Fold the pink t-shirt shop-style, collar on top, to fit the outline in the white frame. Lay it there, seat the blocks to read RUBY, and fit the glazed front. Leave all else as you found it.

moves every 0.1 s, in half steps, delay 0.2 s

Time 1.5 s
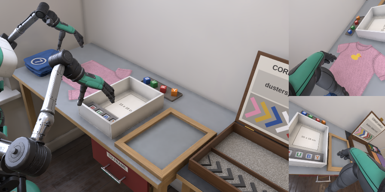C535 R453669484499600499594501534096t515488623i521606624m504606625r487607622l472604602e417659402 L405670609500600500406500465096t515512623i521394624m504394625r488393622l472396602e318673619

hold
B502499502
B506497508
B513495517
B519493526
R504502502 L504502502 B526490533
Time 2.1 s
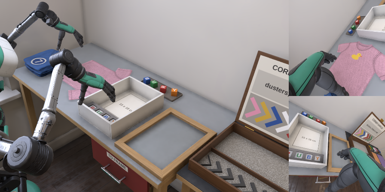C535 R455668486500600499593500536096t515488623i521606624m504606625r487607622l472604602e419659402 L405670610500600500407500463096t515512623i521394624m504394625r488393622l472396602e318673619

B530488539
B535487545
B537487549
B539486551
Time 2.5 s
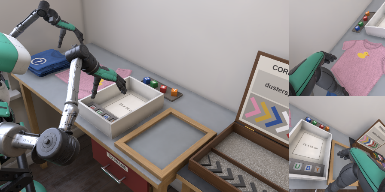C535 R467669502499600499589501546096t515488623i521606624m504606625r487607622l472604602e442659416 L404670620500600500412500453096t515512623i521394624m504394625r488393622l472396602e316673618

B539486551
B539486550
B537486548
B534487544
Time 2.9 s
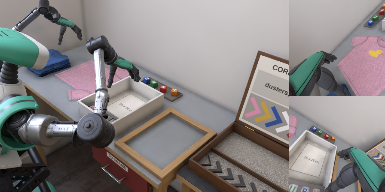C535 R480669525499600499581501558096t515488623i521606624m504606625r487607622l472604602e467659435 L400670632500600500419500441096t515512623i521394624m504394625r488393622l472396602e313673618

B529489538
B523491530
B517493522
B511496514
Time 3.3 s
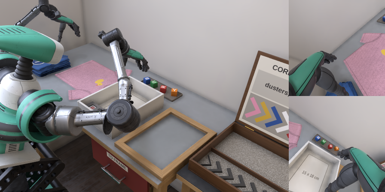C535 R488669543499600499575501567096t515488623i521606624m504606625r487607622l472604602e484659453 L397670641500600500426500433096t515512623i521394624m504394625r488393622l472396602e312673617

hold
hold
hold
hold
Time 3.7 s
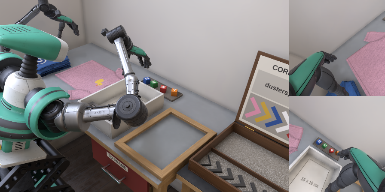C535 R489669547500600499573501568096t515488623i521606624m504606625r487607622l472604602e488659457 L395670643500600500428500431096t515512623i521394624m504394625r488393622l472396602e311673617

hold
hold
hold
hold
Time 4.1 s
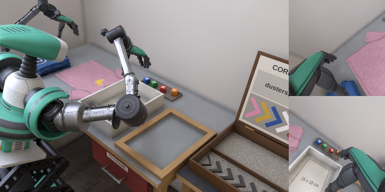C535 R489669547500600499573501568096t515488623i521606624m504606625r487607622l472604602e488659457 L395670643500600500428500431096t515512623i521394624m504394625r488393622l472396602e311673617

R493500516t500504501i500497501m500496500r500496500l500497502 L508504498t500497501i500503501m500504500r500504500l500503502
R486500535t500509501i500491501m500491500r500491500l500493504 L516510497t500491501i500509501m500509500r500510500l500507504
R481502549t500511501i500489501m500488500r500488500l500491504 L524514499t500488501i500511501m500512500r500512500l500509504
R481504553t500513500i500488500m500488500r500488500l501490504 L526516499t500489500i500512500m500512500r500512500l501509504
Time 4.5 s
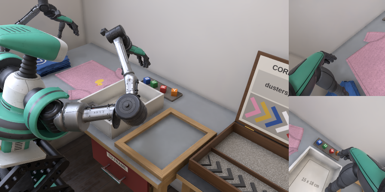C535 R487669550500600499573501568094t515493624i521601626m504602625r488602622l472601604e488658460 L397671642500600500428500431095t515508624i521399626m504398625r488398622l472399604e312674618

R479504557502498500500t500512500i500489500m500488500r500488500l501492503 L528518497t500489500i500511500m500512500r500512500l501508503
R477506561t500512500i500489500m500488500r500488500l500491502 L528520495t500488500i500511500m500512500r500512500l500510502
R475508563t500506500i500489500m500488500r500489500l500492501 L530522496500498500500t500488500i500511500m500512500r500511500l500508501
R473512563t500505500i500496500m500495500r500495500l500494500 L530524498t500490500i500504500m500502500r500504500l500505500
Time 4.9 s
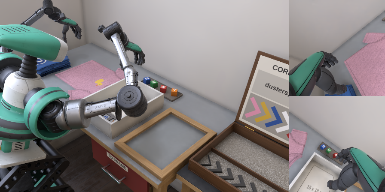C535 R483670561500600499572501569062t515508624i521585626m504585625r488585622l473588609e489656471 L402675642500600500428500431063t515493624i521415626m504415625r488415622l473412609e316675619

R473514563t500504500i500496500m500496500r500497500l500495500 L530528500t500501500m500501500r500501500
R475516563500498500500l500497500 L530528500t500499500i500502500m500502500r500502500l500504500
R475518561t500501500m500499500 L528530501t500488498i500508499m500505499l500503500
R477522557502498500500t500510499i500494499m500497499r500499500 L526530503500498498500t500499500i500502500m500502500
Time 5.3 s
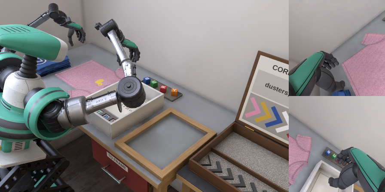C535 R478672574500600499572501569050t515514624i521578626m504578625r488579622l473581609e487655483 L408680642499600500428499430052t515487625i521420626m504420625r488420622l473418609e319677620

R477522553t500502500i500499500m500499500 L524534505t500502500
R481524549i500501500m500501500 L522534507i500498500
R482526545i500503500m500501500 L522534507
R484530541t500498500 L520536507
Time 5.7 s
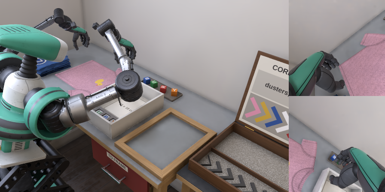C535 R474677586500600499571501570044t515518624i521576625m504577625r488578622l473580609e485656493 L414687643500600500429500430047t515484624i521422625m504422625r488422622l473420609e322679621

R484536537 L518536507
R484544533 L516538507
R486550531 L514536509
R489556527 L514536509
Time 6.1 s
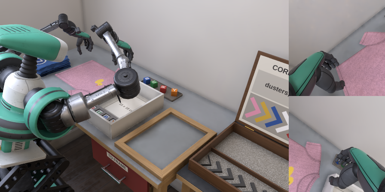C535 R471684594500600500571500570047t515516624i521578625m504577625r488578622l473580609e483658499 L418694645500600500429500430048t515484624i521423625m504422625r488422622l473420609e323681621

R489560525 L512534509
R491560520 L510534507
R491558516 L506532508
R493554512 L506528508e496502498
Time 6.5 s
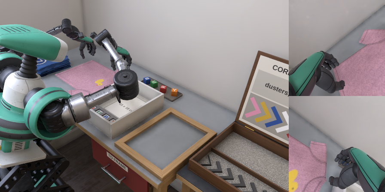C535 R469696599500600500571500570047t515516624i521578625m504577625r488578622l473580609e482663503 L420702647500600500429500430048t515484624i521423625m504422625r488422622l473420609e324684621

R494548508 L504526508
R494540506 L502520508
R496526504 L500514504
L500504502
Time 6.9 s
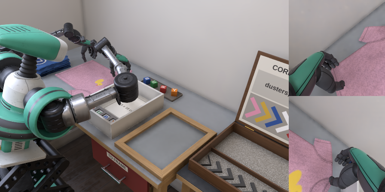C535 R468706601500600500571500570047t515516624i521578625m504577625r488578622l473580609e482667505 L421707648500600500429500430048t515484624i521423625m504422625r488422622l473420609e323684621

hold
hold
hold
R502508500 L500508502
R502516502 L498516504
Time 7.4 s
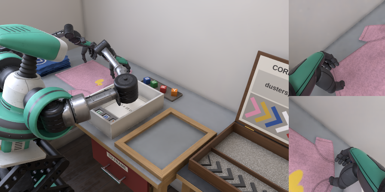C535 R468708601500600500571500570047t515516624i521578625m504577625r488578622l473580609e482667505 L421708649500600500429500430048t515484624i521423625m504422625r488422622l473420609e323685621

R502524502500498500500 L496524508
R502526502 L496526508
R502524502 L496526508
R502520502 L498522506
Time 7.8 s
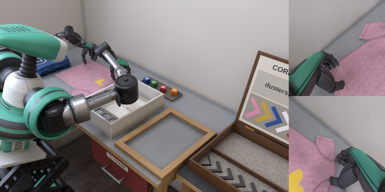C535 R468712602500600500571500571047t515516624i521578625m504577625r488578622l473580609e482669505 L421712650500600500429500430048t515484624i521423625m504422625r488422622l473420609e322686620

R500512502 L498512504
hold
hold
hold
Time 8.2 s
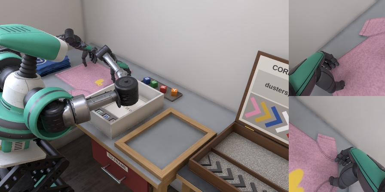C535 R468715602500600500571500571047t515516624i521578625m504577625r488578622l473580609e482670505 L421715651500600500429500430048t515484624i521423625m504422625r488422622l473420609e321686620

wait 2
R500502500 L500502500
R500504500 L500506498
R500506498 L500508498
R500506498 L500506500
R500506500 L500506500
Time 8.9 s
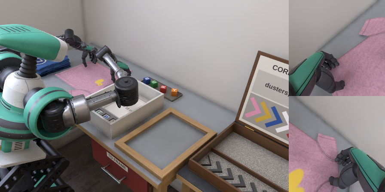C535 R468716602500600500571500571047t515516624i521578625m504577625r488578622l473580609e482671505 L421716651500600500429500430048t515484624i521423625m504422625r488422622l473420609e321686620

R500506500 L500506500
R500506500 L500508500
R500508500 L498508500
R500508500 Lt500499500
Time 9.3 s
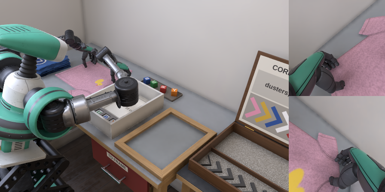C535 R468717602500600500571500571047t515516624i521578625m504577625r488578622l473580609e482671505 L421717651500600500429501430048t515485624i521423625m504422625r488422622l473420609e321687620

R500508500
R500508500 L500508500m500501500
Li500499501
hold
Lm500501501
hold
